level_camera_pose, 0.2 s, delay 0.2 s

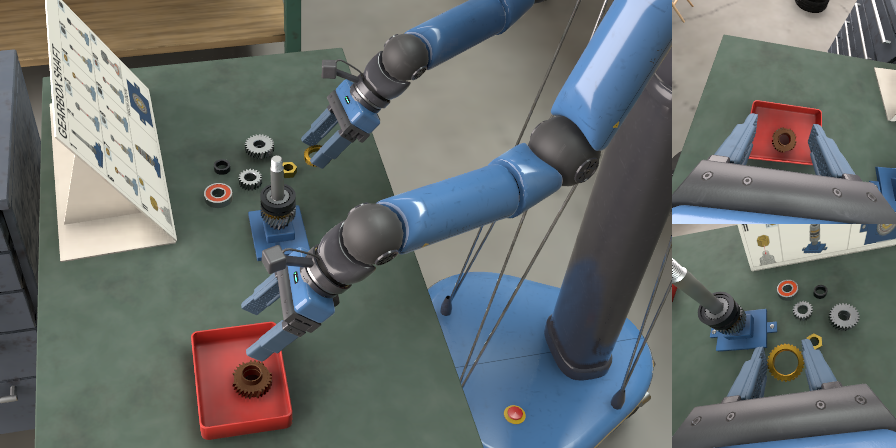R -6 1060 1191, -64 74 -19, -29 0 96, 47. L -80 998 758, -66 74 -10, -15 0 99, 68. Base. Camera 1155, 2 72 69, 100 -3 0
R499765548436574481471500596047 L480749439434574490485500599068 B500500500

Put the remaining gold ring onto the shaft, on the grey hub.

R494747540436574481471500596036 L480750439
